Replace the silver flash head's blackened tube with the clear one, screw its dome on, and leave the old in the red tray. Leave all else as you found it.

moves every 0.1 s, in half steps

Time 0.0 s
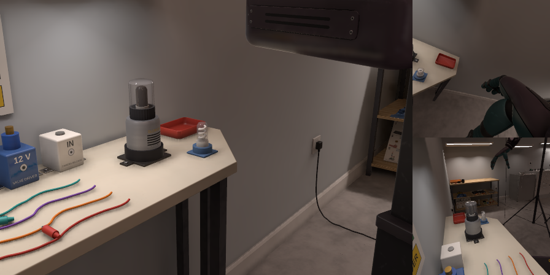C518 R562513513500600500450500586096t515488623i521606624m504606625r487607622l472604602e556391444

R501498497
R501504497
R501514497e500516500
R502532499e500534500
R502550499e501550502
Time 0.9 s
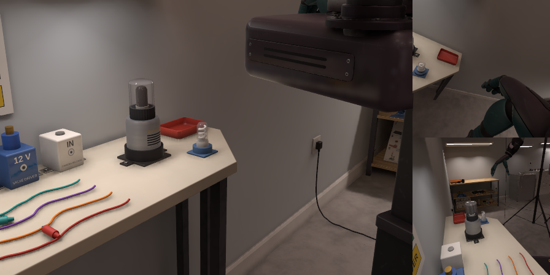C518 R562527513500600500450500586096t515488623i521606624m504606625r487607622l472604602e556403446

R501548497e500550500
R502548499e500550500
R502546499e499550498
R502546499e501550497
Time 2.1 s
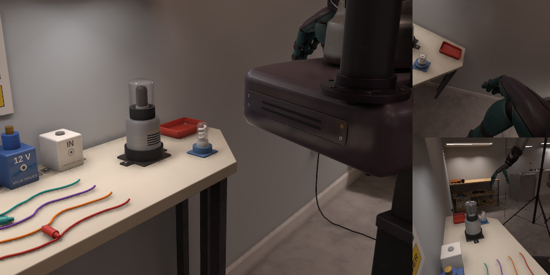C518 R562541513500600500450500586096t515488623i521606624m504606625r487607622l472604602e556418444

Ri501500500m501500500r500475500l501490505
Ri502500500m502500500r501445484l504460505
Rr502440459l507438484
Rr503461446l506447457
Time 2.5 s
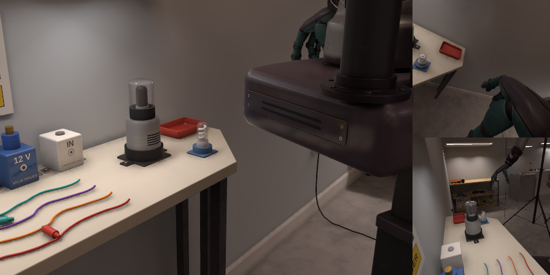C518 R562541513500600500450500586096t515488623i523605624m506606625r488553606l476564607e556418444

Ri501500500r502487461l503474456
Rl500497472
Rr500500495l500500492
R496500498t500506501i500492501m500493500l501501496
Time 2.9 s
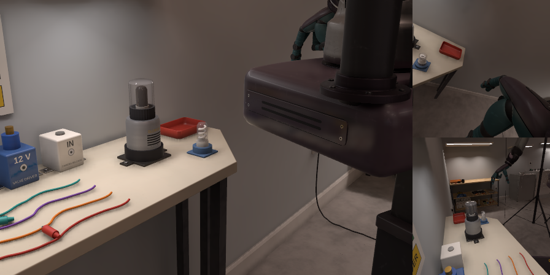C518 R562541513500600500450500586096t515488623i524605624m506606625r490540567l478539562e556418444

R478498495500506500500t500512501m500488500r500500499
R453496495500512500500t500508501i500493501l500501498
R420494491500522500500t500506500i500495500m500495500
R397492489500528500500t500505501m500498500
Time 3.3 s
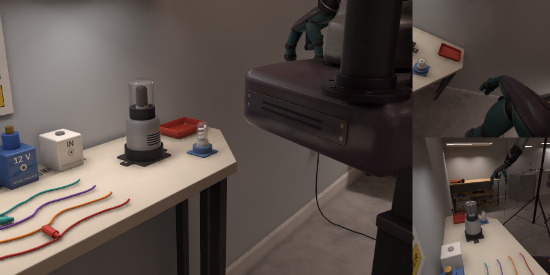C518 R555540513500600500455500589083t515498624i524596626m506595625r490540566l479539560e554417441

R379492484500532500500t500517501i500492501m500493500r500500498l500500498
R379492484502532499500t500507501i500498500m500496500r499500500l501500500
R388492483502530499500t500496499i500501500m501501500r500500501
R401494484500526500500t500491499l500500501
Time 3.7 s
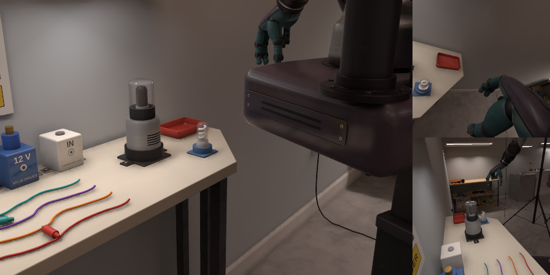C518 R537539511500600500471500596067t515509625i523591626m506590625r490540565l479539559e547415434

R406494485498526501500m500503500
R406494488500526500500
R401494488500526500500
R391492488501528502500
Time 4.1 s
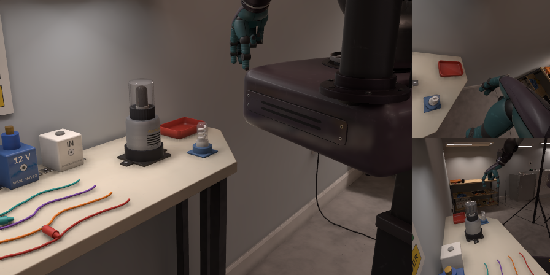C518 R518538508500600500488500599078t515500624i523594626m506594625r490540566l478539560e533417428

R383492486501532502500
R375492484500534500500
R372492484502534499500
R372492484500534500500
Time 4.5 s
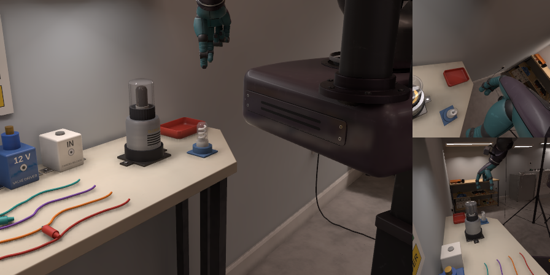C518 R497537506500600500508500600078t515500624i523594626m506594625r490540566l478539560e520421421

R374492483500534500500
R377492485500532500500
R383492486500530500500
R400492487500526500500
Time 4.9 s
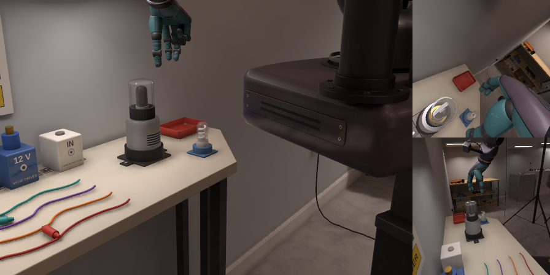C518 R475536504500600500528500596078t515500624i523594626m506594625r490540566l478539560e508428419

R421494490500522500500
R451496491500514500500
R476496497
hold
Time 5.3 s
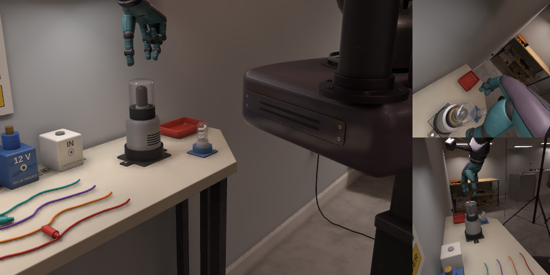C518 R463535502501600500537500593078t515500624i523594626m506594625r490540566l478539560e502433419

hold
hold
hold
hold
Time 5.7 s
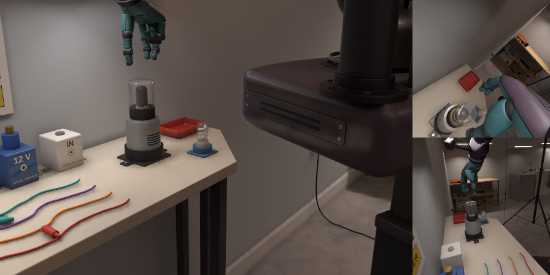C518 R463535502501600500537500593078t515500624i523594626m506594625r490540566l478539560e502433419

R504498499
R507498500
hold
hold
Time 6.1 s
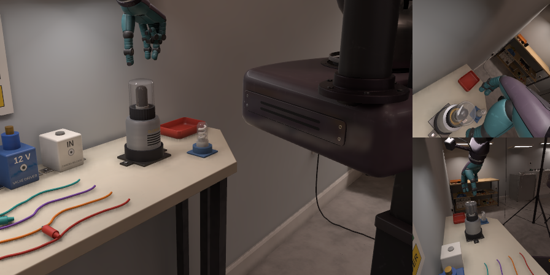C518 R464535502501600500537500593078t515500624i523594626m506594625r490540566l478539560e502433419

hold
R502504499501516502500t500502500i500499500m500498500
R500514500501536502500t500504500i500497500m500496500
R498526501500562500500
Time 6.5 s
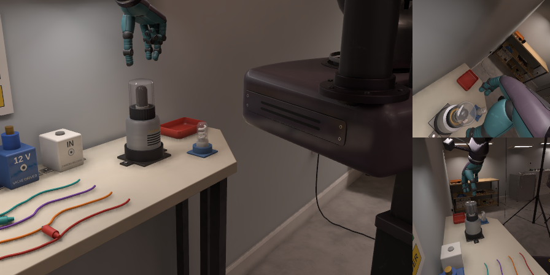C518 R464536502500600500545500590075t515502624i523593626m506592625r490540566l478539560e500435419

R498538501500580500500t500504500i500499500r500500499
R500544500500594500500t501516500i500493500m500493499r500500497l501500498
R500548500500602500500t500505500i500499500m500497500r500500499l501500500
R502548499500606500500t500497500m500501500r500500501
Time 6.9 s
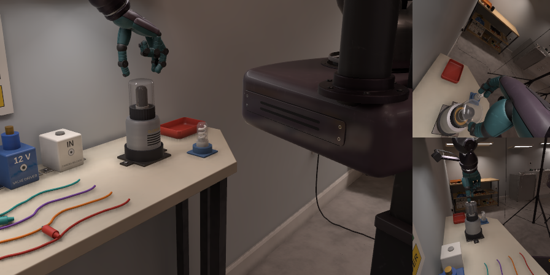C518 R463543503500600501583500555058t516513625i523587626m506586625r490540564l479539559e490448424

R502548499500604500500t499491500l500500501
R503544501498596501500
R504536499498582501500
R504528499498564501500
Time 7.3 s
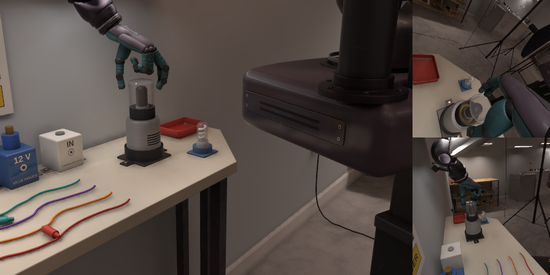C518 R463551503500600501600500500070t515505625i523590626m506590625r490540566l479539560e484463436

R504520499498546501500
R503510501498526501500
R503504501500512500500
hold
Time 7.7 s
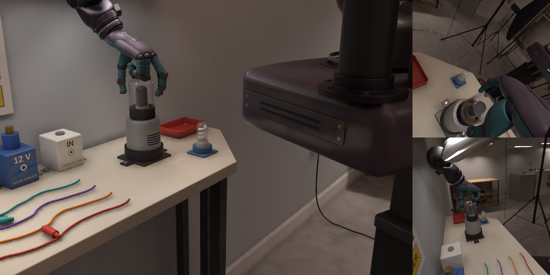C518 R463554503500600500598500479070t515504625i523590626m506590625r490540566l479539560e484467441

hold
hold
R504498499t500504500i500497500m500495500
R506498498498498501500
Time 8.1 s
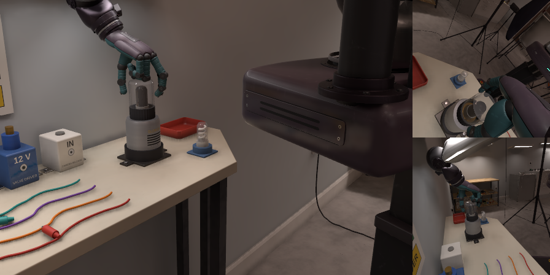C518 R463554503501600500598499479070t515504625i523590626m506590625r490540566l479539560e484468441

Ri500497500m500495500
R504498499500496500500t500503500i500496500m500495500
Rt500503500m500495500
Rt500503500i500496500m500495500
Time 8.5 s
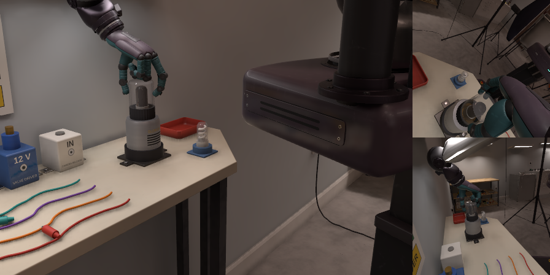C518 R463554503501600500598499480059t515509625i523585626m506582625r490540566l479539560e484467441

Rt500503500i500496500m500495500
Rt500503500i500496500m500495500
Rt500504500i500496500m501500500
R502500499501492502500t500499500i500495500
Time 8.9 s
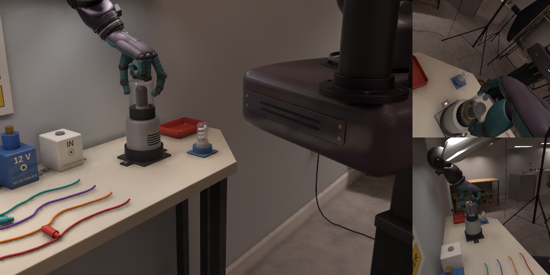C518 R463554503501600500598499480053t515512625i523581626m506579626r490540566l479539560e484467441

R502500499501454502500i500495500m500501500
R503498498500410500500t500500499i500499500m500499500
R502496496500378500500t501517498i500493499m500492498r500500499l500500499
R501496497500366500500t502533493i499485497m500484496r500500497l500500497
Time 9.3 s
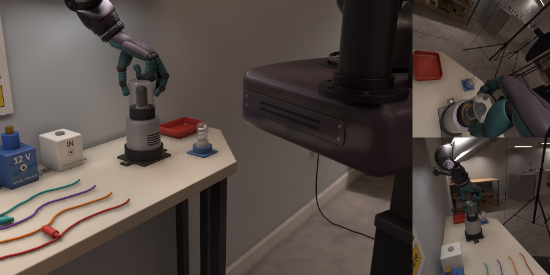C518 R463554503500600500598500522051t516512624i524578626m506579625r490540566l479539559e484460432

R502496499500364500500t503543487i498478494m499479493l501500497
R503496498500362500500t499541487i498479495r500500497
R503496498502362499500t499543486i498478494m500479493r500500497l501501497
R505496497502362499500t498543486i498478495
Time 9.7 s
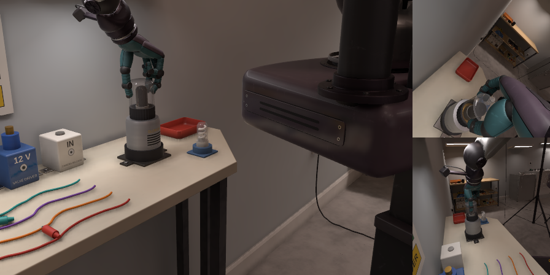C518 R463554503500600499552501586047t518515624i524575625m506577625r490540562l479539556e490446421

R506496498502364499500r500500497
R508496497500366500500i498479495r500500497l500500498
R509498499500378500500
R509498499501390502500m499479494r499501497l500500498
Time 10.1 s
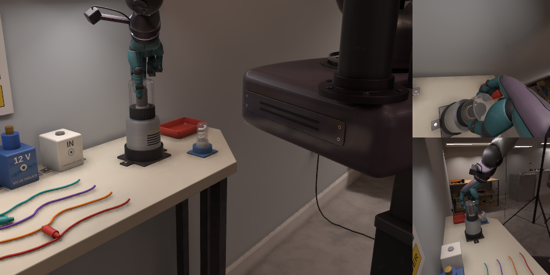C518 R462554502501600499475501597047t517514625i525575625m507577625r491540559l479540553e501435427

R509498499501404502500
R510498501501424502500
R508498502501442502500t499543485r500501499l500501499
R508498502500454500500
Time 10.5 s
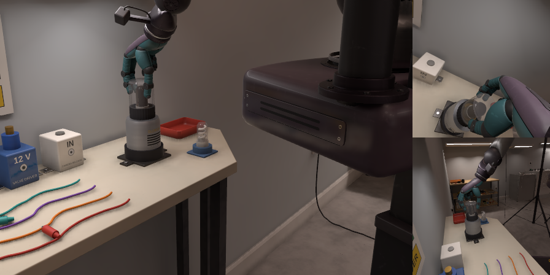C518 R462554502500600500432500574046t517515625i525575625m506578625r490541557l479540552e517431444

R508500502500458500500
R509500503500460500500t499542486m500478493r500501499l500501499
R508500504500460500500e632540621
R508500504500458500500
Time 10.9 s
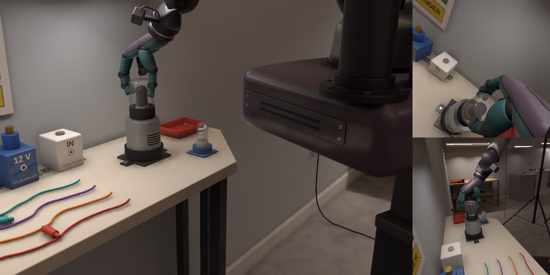C518 R462554502501600500416501554046t515515624i525575625m507578625r490542556l478542551e534433461

R509500506500452500500
R507498507499446503500
R507498507499442503500
R506496508499438503500
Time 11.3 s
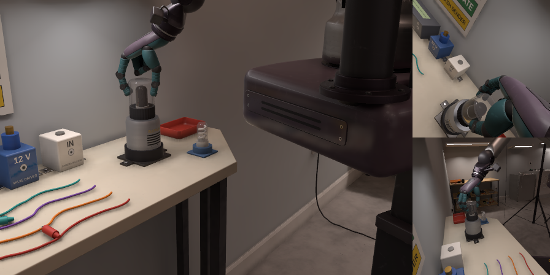C518 R463554501501600500405501531046t515515624i525575625m507578625r490542556l478542551e561451483

R506496508500426500500
R506496508500412500500
R504496509498398501500t502542486r500501500e520668544
R504496509498384501500e472644533
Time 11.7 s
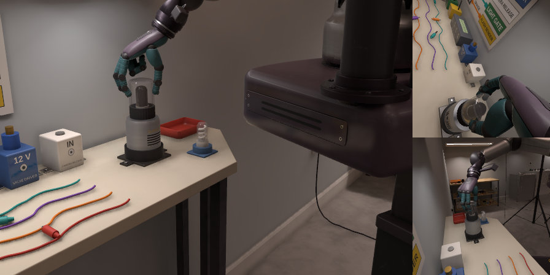C518 R463554501501600501402501478047t516515624i525575625m508578625r490542556l478542551e572479493

R504496509498372501500e424610523
R503496508498366501500e389576513
R500496507498364501500e367546501
R500496507498364501500
